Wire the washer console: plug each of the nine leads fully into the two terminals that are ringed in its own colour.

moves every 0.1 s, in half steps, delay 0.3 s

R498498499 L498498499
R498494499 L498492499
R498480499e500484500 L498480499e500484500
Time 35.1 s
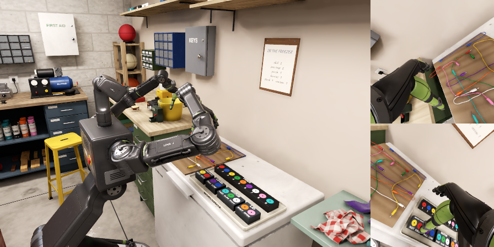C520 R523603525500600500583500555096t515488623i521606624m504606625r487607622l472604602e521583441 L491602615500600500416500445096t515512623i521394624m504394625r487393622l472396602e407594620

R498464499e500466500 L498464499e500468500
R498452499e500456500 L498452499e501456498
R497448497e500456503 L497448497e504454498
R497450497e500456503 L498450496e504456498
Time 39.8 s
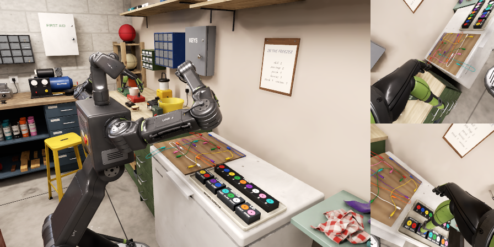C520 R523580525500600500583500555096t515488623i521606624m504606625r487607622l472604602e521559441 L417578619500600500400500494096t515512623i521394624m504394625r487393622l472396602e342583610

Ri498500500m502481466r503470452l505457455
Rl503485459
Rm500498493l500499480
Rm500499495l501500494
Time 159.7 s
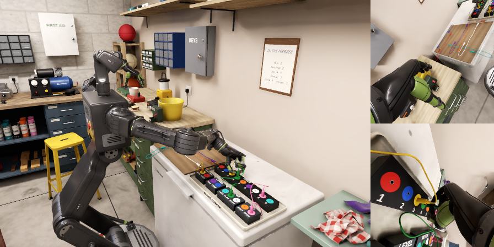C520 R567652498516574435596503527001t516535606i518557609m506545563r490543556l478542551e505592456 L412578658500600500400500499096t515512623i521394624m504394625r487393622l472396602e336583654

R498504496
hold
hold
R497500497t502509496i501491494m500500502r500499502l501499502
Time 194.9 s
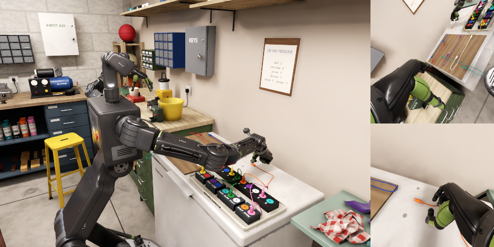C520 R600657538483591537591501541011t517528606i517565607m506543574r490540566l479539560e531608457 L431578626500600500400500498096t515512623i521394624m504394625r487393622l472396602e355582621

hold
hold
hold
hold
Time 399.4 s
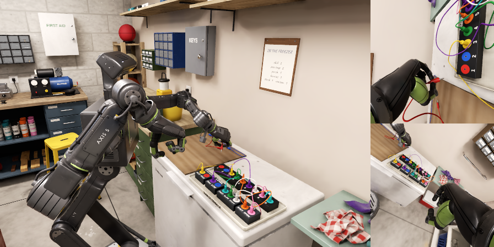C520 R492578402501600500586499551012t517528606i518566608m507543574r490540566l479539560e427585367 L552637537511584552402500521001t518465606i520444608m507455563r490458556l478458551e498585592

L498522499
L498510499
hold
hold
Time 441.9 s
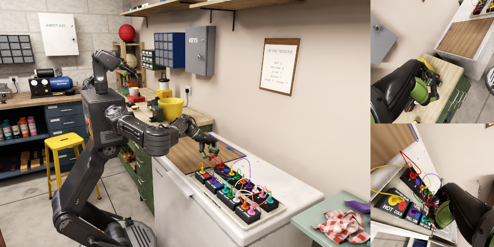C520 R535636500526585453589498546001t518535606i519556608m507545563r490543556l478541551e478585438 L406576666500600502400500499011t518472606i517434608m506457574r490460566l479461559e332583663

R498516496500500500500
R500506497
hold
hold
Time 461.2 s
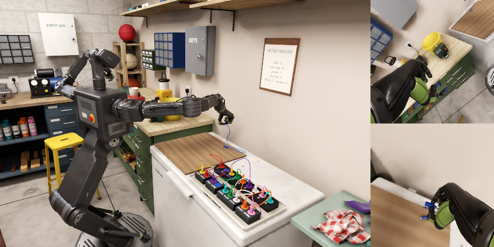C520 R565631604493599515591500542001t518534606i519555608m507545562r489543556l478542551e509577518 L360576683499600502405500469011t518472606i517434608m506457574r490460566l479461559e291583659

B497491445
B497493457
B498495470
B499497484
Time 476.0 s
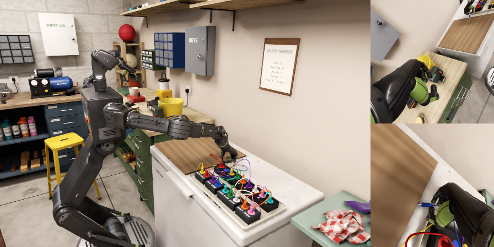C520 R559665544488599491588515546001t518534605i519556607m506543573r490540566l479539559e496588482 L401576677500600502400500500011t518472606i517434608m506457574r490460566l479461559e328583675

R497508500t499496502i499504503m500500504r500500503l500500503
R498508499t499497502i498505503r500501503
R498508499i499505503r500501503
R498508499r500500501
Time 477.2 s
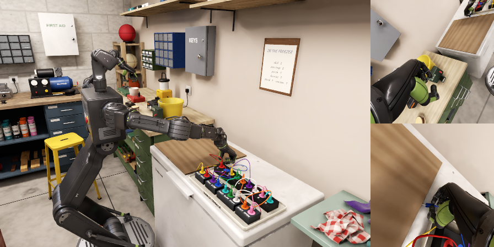C520 R558667546489599490586515549000t517537606i519556608m506543574r490540566l479539559e497590483 L402576677500600502400500500011t518472606i517434608m506457574r490460566l479461559e328583675

R507500498503500500500i500501501
R513502500
R520500501i500501500
R523500501i500500499
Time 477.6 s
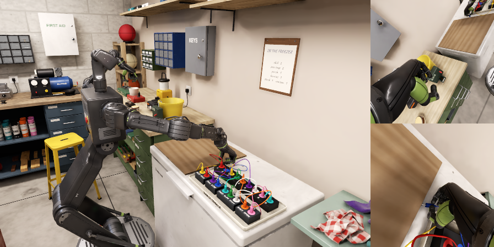C520 R558667546489599490586515549000t517537606i518557608m506543574r490540566l479539559e497590483 L401576677500600502400500500011t518472606i517434608m506457574r490460566l479461559e328583675

R527500499
R528500498
R527500497t497501500
R521502494
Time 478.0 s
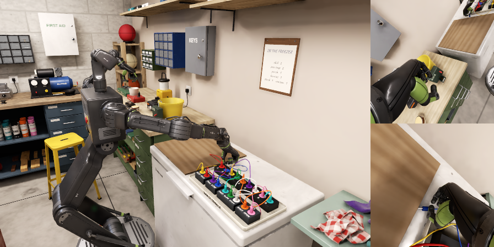C520 R562668547488599491586514549000t519537607i519557608m506543574r490540566l479539559e498591486 L401576677500600502400500500011t518472606i517434608m506457574r490460566l479461559e328583675

R511500499
R506496500
R502496501t501500500
hold
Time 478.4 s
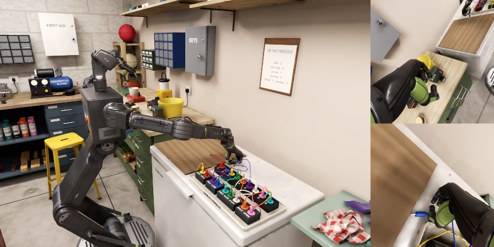C520 R568668546488599491586515549000t517538606i519557608m506543574r490540566l479539559e499592490 L402576677500600502400500500011t518472606i517434608m506457574r490460566l479461559e328583675

hold
hold
hold
R501490496t500490501i499509500
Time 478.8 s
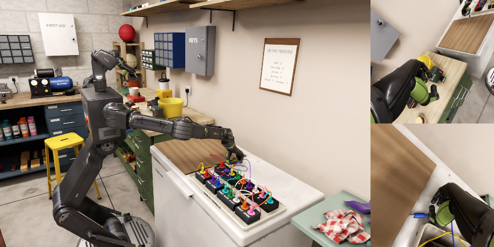C520 R568668547489599491586514549000t517538607i519557608m506543574r490540566l479539559e499593490 L401576677500600502400500500011t518472606i517434608m506457574r490460566l479461559e328583675

R505484494
R508482491i499507500
R510484488t500498499
R508490491
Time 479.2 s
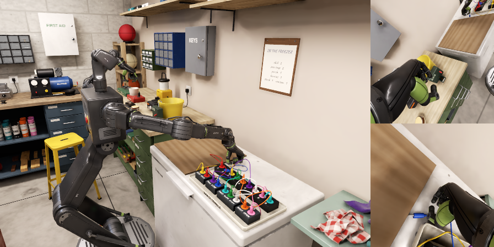C520 R569667546489599491586514549004t518533607i518561608m506543574r490540566l479539559e499592490 L402576677500600502400500500011t518472606i517434608m506457574r490460566l479461559e328583675

Rt500500499
R498498499
hold
R495498496
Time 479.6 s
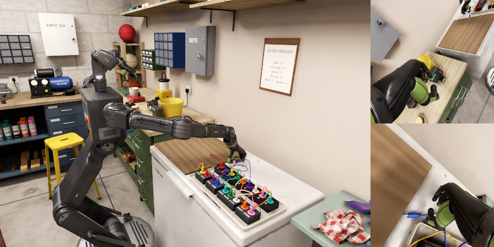C520 R571664545489599491586514549011t518529606i518566608m506543574r490540566l479539559e499592490 L401576677500600502400500500011t518472606i517434608m506457574r490460566l479461559e328583675

R478496494500496500500
R458496493500494500500
R457496492500494500500
R468496494500494500500
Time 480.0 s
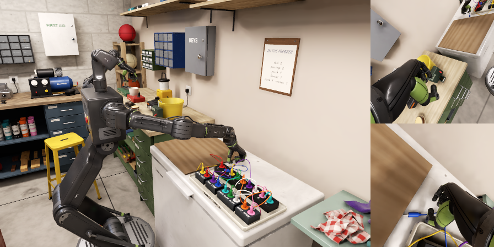C520 R570664545489599491586514549011t518528606i518566608m506543574r490540566l479539559e499592490 L402576677500600502400500500011t518472606i517434608m506457574r490460566l479461559e328583675

R484496497
R493498499
hold
hold
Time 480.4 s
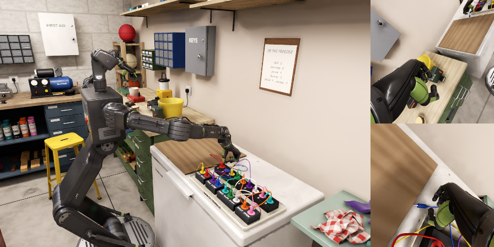C520 R562664544489599490584514553011t518528606i518566608m506543574r490540566l479539559e497590483 L401576677500600502400500500011t518472606i517434608m506457574r490460566l479461559e328583675

Rt500505500i500495500
R497498500504502501500
R493500502506502502500i501495500
R492502503506500505500i501495500
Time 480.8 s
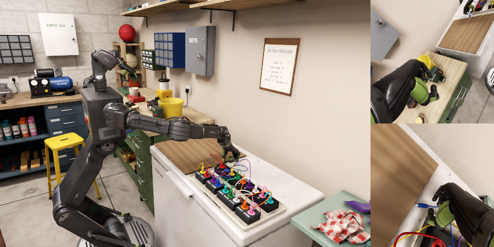C520 R562664544489599490584514553011t518529606i518566608m506543574r490540566l479539559e496590482 L402576677500600502400500500011t518472606i517434608m506457574r490460566l479461559e328583675

R492500503506500505500t500501500i501495500
R492500503507502504500t500501500
R492500503507502504500t500503500
R492500503507500504500t500503500
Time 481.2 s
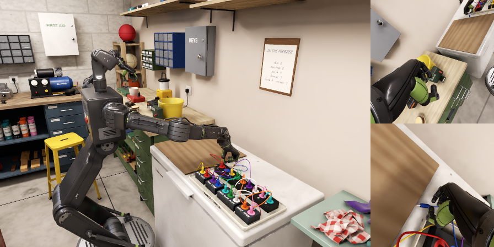C520 R561664544486599494584515553003t518534606i519559608m506543574r490540566l479539559e496591482 L401576677500600502400500500011t518472606i517434608m506457574r490460566l479461559e328583675

R492502503507500504500t500502498i500497498m500500499
R493504502t500501500i499500500m500501500
R494506500503502503500t500502499i500497499m500500499r500500499
R496508499t500500501i500501501m500500501r500500501
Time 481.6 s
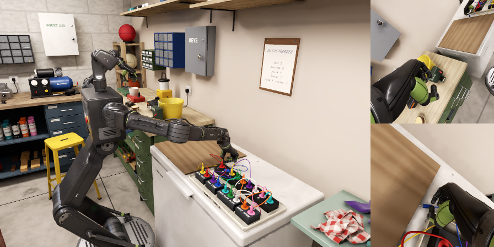C520 R559665546484599500584514553000t518536606i519557608m506543574r490540566l479539559e496591481 L401576677500600502400500500011t518472606i517434608m506457574r490460566l479461559e328583675

R497508500502500501500
R497508500t500500501r500500501
R498508499
R498508499
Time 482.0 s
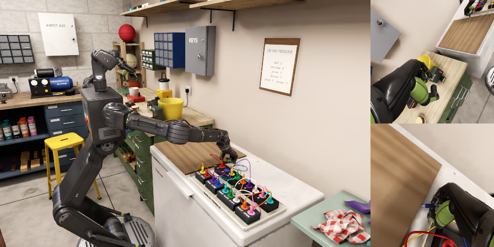C520 R558667546482598502584515553000t518537606i519556608m506543574r490540566l479539559e495593480 L402576677500600502400500500011t518472606i517434608m506457574r490460566l479461559e328583675

R498498499
hold
hold
hold
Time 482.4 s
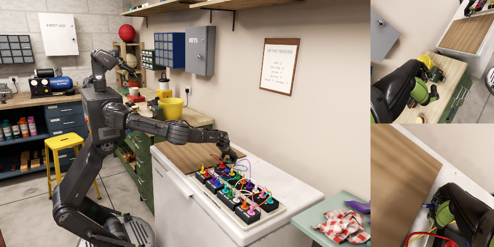C520 R558668546482598502584514553000t518537606i519556608m506543574r490540566l479539559e495593481 L401576677500600502400500500011t518472606i517434608m506457574r490460566l479461559e328583675

hold
hold
hold
R503500500
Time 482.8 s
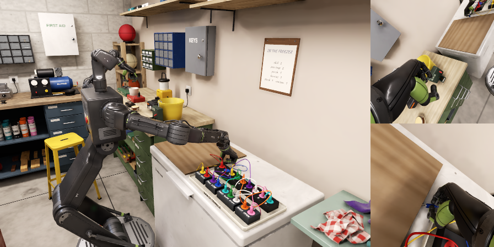C520 R558668546482598502584515553000t518537606i519557608m506543574r490540566l479539559e495593481 L402576677500600502400500500011t518472606i517434608m506457574r490460566l479461559e328583675

R508500499
R516500500
R520502501
R524502502t499500500
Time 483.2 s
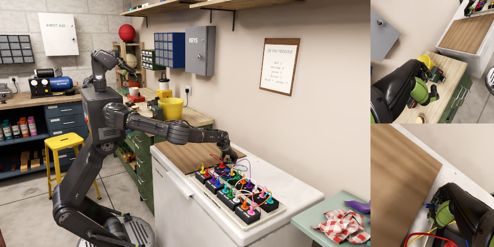C520 R559668547482598502584514553000t518537606i519557608m506543574r490540566l479539559e496593481 L401576677500600502400500500011t518472606i517434608m506457574r490460566l479461559e328583675

R526502501
R526500501
R524500497
R518500497t498500500
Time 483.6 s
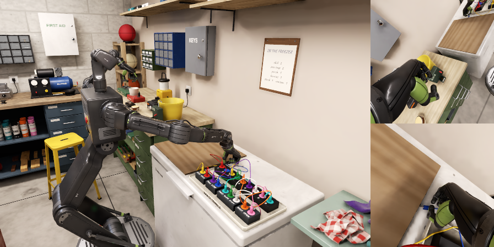C520 R563668548481598502584515553000t519537606i519557608m506543574r490540566l479539559e497594485 L401576677500600502400500500011t518472606i517434608m506457574r490460566l479461559e328583675

R510498501t499500500
R506498500t501500500
Rt501500500
hold
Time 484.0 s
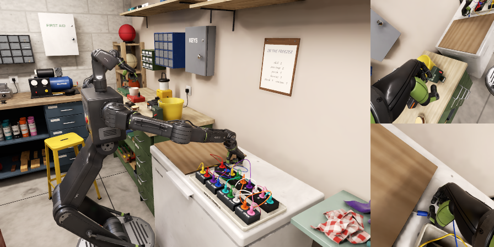C520 R568668548481598502584515553000t517537606i519557608m506543574r490540566l479539559e498596489 L402576677500600502400500500011t518472606i517434608m506457574r490460566l479461559e328583675

hold
hold
R500490497t500491502i499509500
R504482495
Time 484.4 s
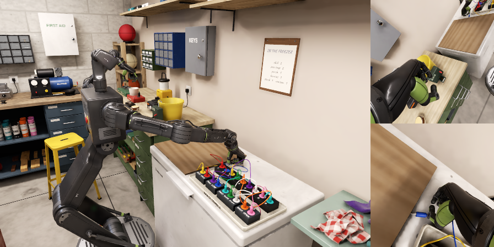C520 R568668548482598502584515553000t517537606i519557608m506543574r490540566l479539559e498596490 L401576677500600502400500500011t518472606i517434608m506457574r490460566l479461559e328583675

R509480492t500492501
R512484489t500497499
R508490491
Rt500500499
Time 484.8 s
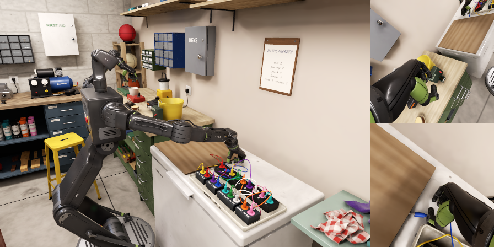C520 R569666548482598502584515553009t517530608i518564608m506543574r490540566l479539559e498596490 L401576677500600502400500500011t518472606i517434608m506457574r490460566l479461559e328583675

hold
hold
hold
R490496496495502496500
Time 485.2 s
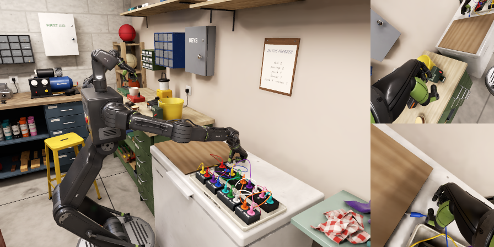C520 R571664546482598502584515553011t517528607i518565608m506543574r490540566l479539559e499596491 L402576677500600502400500500011t518472606i517434608m506457574r490460566l479461559e328583675

R477496493491504495500
R468494491488506492500
R464496490487508491500
R472496492490506494500
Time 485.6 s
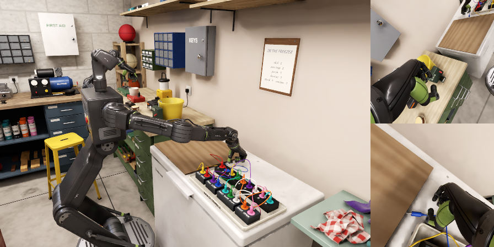C520 R569664546483599500584514552011t517528607i518565608m506543574r490540566l479539559e498595490 L402576677500600502400500500011t518472606i517434608m506457574r490460566l479461559e328583675

R484496494493504496500
R491498498
hold
R498498499
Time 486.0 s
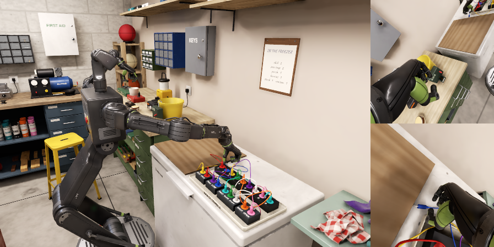C520 R564664544488599492587514547011t517528607i518565608m506543574r490540566l479539559e497591484 L401576677500600502400500500011t518472606i517434608m506457574r490460566l479461559e328583675

hold
R498498499
R493502502
R489506506
R488512508
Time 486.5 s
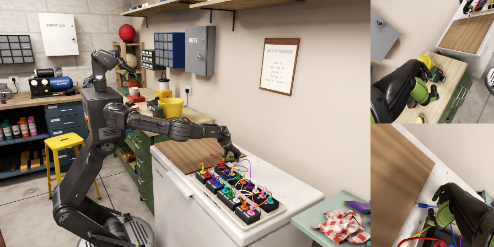C520 R563664544489599491588514546011t517528607i518565608m506543574r490540566l479539559e497591483 L402576677500600502400500500011t518472606i517434608m506457574r490460566l479461559e328583675

R488516508e503500508
R489520504
R493516502
R497512500
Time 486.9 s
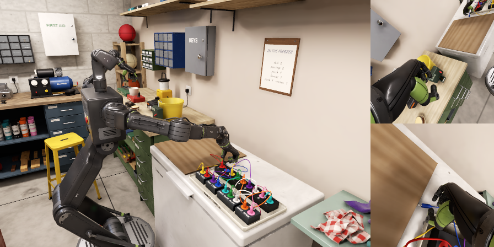C520 R561666545489599491588514546011t517529606i518565608m506543574r490540566l479539559e497591483 L401576677500600502400500500011t518472606i517434608m506457574r490460566l479461559e328583675

R500504500
R500502497
Ri499501500
hold
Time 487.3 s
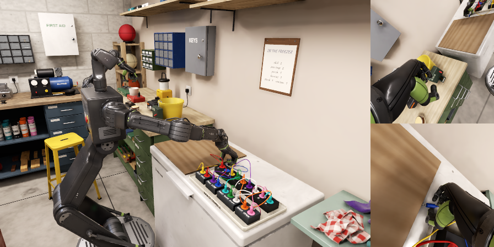C520 R560669546489599491588514546011t517528606i518565608m506543574r490540566l479539559e497592484 L401576677500600502400500500011t518472606i517434608m506457574r490460566l479461559e327583675

hold
R498496496t500505500i500496501
R497494495
Ri500495500
R500496497t500502500i501494500
hold
Rt500498500i501495500
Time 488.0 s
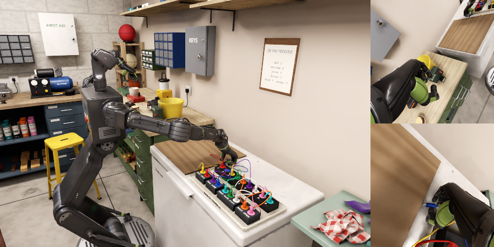C520 R560669546489599491588514546006t517532607i518563608m506543574r490540566l479539559e497592484 L402576677500600502400500500011t518472606i517434608m506457574r490460566l479461559e327583675

Rt500497500i501494500
Rt500501499i500498498r500500499
Rt500503498i500498497m500500497r500500497l500500498
Rt500504498i500499498
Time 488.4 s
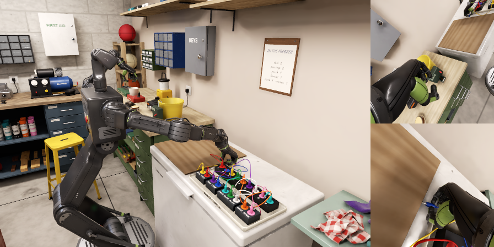C520 R560669546489599491588514546002t518533607i519557609m506543574r490540566l479539559e497592484 L401576677500600502400500500011t518472606i517434608m506457574r490460566l479461559e327583675

Rt500504499i501496499m500500497r500500497l501500497
R498488499m500500497r500500497
R498468499498500499500i501495498m500500497r500500497l501501498
R498442496494500495500m500500497r500500497l500500498
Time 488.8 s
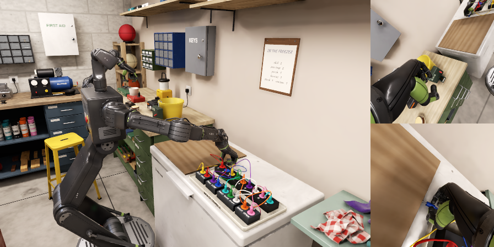C520 R560669546489599491588514546002t518533606i519556608m506543572r490540564l479539558e497592484 L401576677500600502400500500011t518472606i517434608m506457574r490460566l479461559e327583675

R497420492486498488500
R496412486479498482500t500504498m500500497r500501498l500501498
R495414485474496478500i501495497l500501498e495458490
R496420483471496478500t500505497i501494496m500500497r500501498e495462493
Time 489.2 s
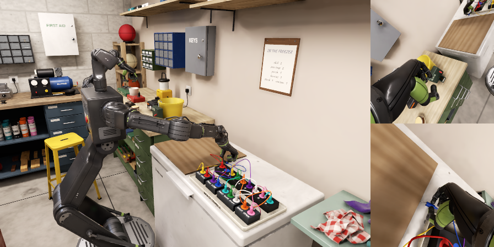C520 R560663545490599489588514546001t518533607i519556609m506543569r490540561l479540555e496589482 L402576677500600502400500500011t518472606i517434608m506457574r490460566l479461559e327583675

R497422482471496478500t500506497i501493496m500501498l500501498e495466496
R497430476474496478500t500507496m500501498r499501498e494472492
R496446465474496478500t500508496i501492495e490480484
R496462452474496478500m500501499
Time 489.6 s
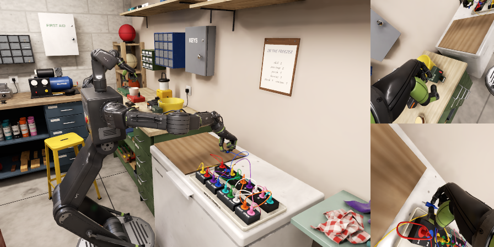C520 R560644541506596471588508546001t518534607i519556608m506543565r490541559l479541553e495581480 L401576677500600502400500500011t518472606i517434608m506457574r490460566l479461559e328583675

R497482436474496478500t500505497i501494496r500501499
R496498428473496476500t500504497i501495497
R496512428473496476500t500503498i501496498
R497526436476496479500m500499501r500500501
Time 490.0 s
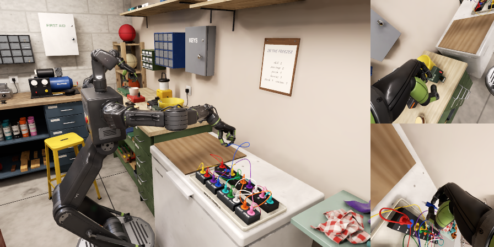C520 R560632534523586454588502548002t518534607i519556608m506545563r490542557l478542551e493576476 L401576677500600502400500500011t518472606i517434608m506457574r490460566l479461559e328583675

R498548448477498480500l500500501
R497562461482498484500m500499502
R497556476m500500501e502516501
R499542486497500497500e502508501
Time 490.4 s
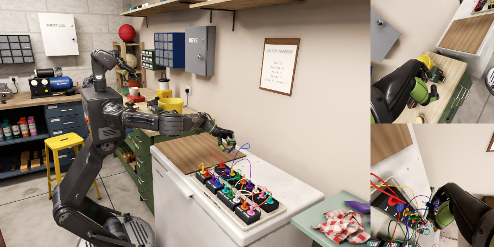C520 R560633518538570440586496550002t518534607i519556609m506545563r490542557l478542551e489580468 L401576677500600502400500500011t518472606i517434608m506457574r490460566l479461559e328583675

R499524492e502504501
R500514494
hold
hold
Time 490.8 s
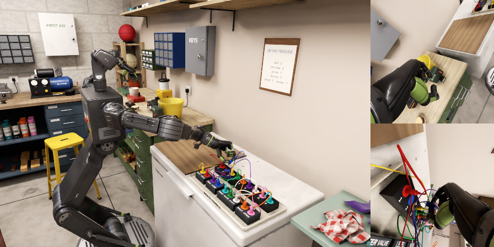C520 R560645512544562434586494551001t518534607i519556609m506544565r490542557l478542552e489584468 L402576677500600502400500500011t518472606i517434608m506457574r490460566l479461559e328583675

hold
R498504499
R498510496
R500512494
